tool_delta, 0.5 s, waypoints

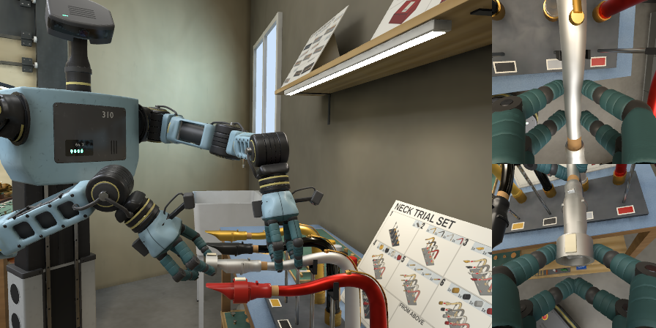R -79 243 672, 68 71 21, 9 20 -98, 29, tips 19 -21 129, 19 24 130, -19 4 124, -19 -5 124. L 80 235 688, 16 96 -23, 7 -24 -97, 12, tips 19 13 130, 19 -15 130, -19 -14 131, -19 12 130. Base. Camera 427, 0 7 100, 100 -1 0

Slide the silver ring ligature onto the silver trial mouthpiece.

R528499532499500499485t500537479i499447449m500466469r500534469 L498500500500500500488t500469480i500544465m500544464r500458465 B500500500
